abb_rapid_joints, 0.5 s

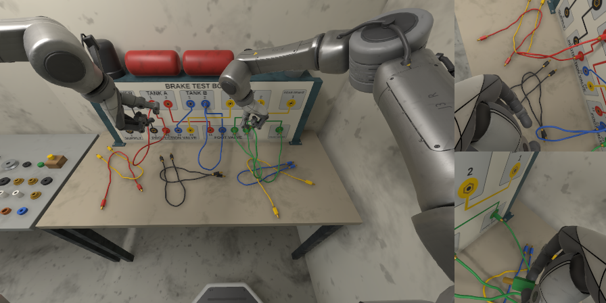R joints 100 32 -103 69 -89 88 -42, 680 -99 251, 3 16 -99, 13 -98 -15, 2, tips 18 37 122, 20 62 123, 7 48 68, -11 46 60. L joints 100 84 -91 118 -82 61 -18, 555 203 401, 43 -71 -56, 0 -62 78, 10, tips 17 -32 122, 18 -70 124, 7 -47 80, -11 -43 71. Torso joints 825. Base. Head -1 47. Camera 136 1 703, 68 -1 -74, -1 -100 0
T_ROB_R: MoveAbsJ [99.9,32.4,-103.3,69.5,-88.6,88.3,-42.2], vmax, fine, tool0;
T_ROB_R: g_MoveTo 1.7;
T_ROB_R: Set_thumb [17.5,37.3,122.1];
T_ROB_R: Set_index [19.5,62.2,123.3];
T_ROB_R: Set_middle [7.2,48.4,67.9];
T_ROB_R: Set_ring [-10.9,46.4,60.0];
T_ROB_L: MoveAbsJ [99.8,84.3,-91.0,118.1,-82.2,60.5,-17.6], vmax, fine, tool0;
T_ROB_L: g_MoveTo 10.0;
T_ROB_L: Set_thumb [16.7,-32.2,122.1];
T_ROB_L: Set_index [17.8,-69.6,124.0];
T_ROB_L: Set_middle [7.0,-47.2,80.0];
T_ROB_L: Set_ring [-11.1,-43.2,71.4];
Set_torso [825.3];
Set_base [0.0,0.0,0.0];
Set_head [-0.6,47.1];

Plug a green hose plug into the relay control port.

T_ROB_R: MoveAbsJ [99.8,30.5,-104.3,67.2,-98.2,79.4,-23.9], vmax, fine, tool0;
T_ROB_R: g_MoveTo 0.0;
T_ROB_R: Set_thumb [20.5,57.8,113.1];
T_ROB_R: Set_index [23.2,42.7,112.3];
T_ROB_R: Set_middle [7.1,48.3,68.0];
T_ROB_R: Set_ring [-10.9,46.3,59.9];
T_ROB_L: g_MoveTo 9.9;
T_ROB_L: Set_thumb [17.2,-32.9,122.1];
T_ROB_L: Set_index [17.6,-69.5,123.9];
T_ROB_L: Set_middle [6.2,-47.2,79.6];
T_ROB_L: Set_ring [-11.1,-43.2,71.5];
Set_base [-0.1,0.1,0.0];
